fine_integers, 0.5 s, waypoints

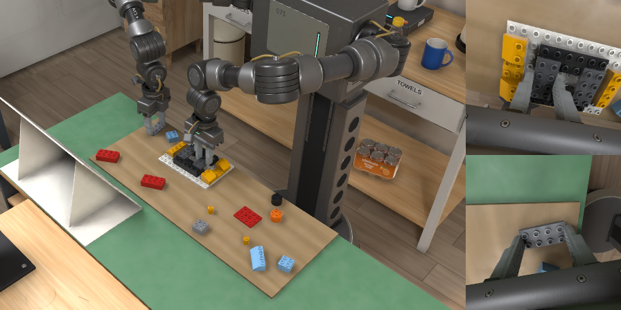R 452 -275 27, 0 0 -100, -97 -23 0, 57. L 467 -35 54, 0 0 -100, 8 -100 0, 29. Base. Camera 1321 879 1172, -55 -51 -66, -70 71 3
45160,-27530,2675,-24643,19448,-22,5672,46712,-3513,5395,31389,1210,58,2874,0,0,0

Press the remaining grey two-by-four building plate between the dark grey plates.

45276,-25985,6277,-24571,19564,-8,4691,48532,-1781,8359,31409,-411,34,2874,-2,0,2
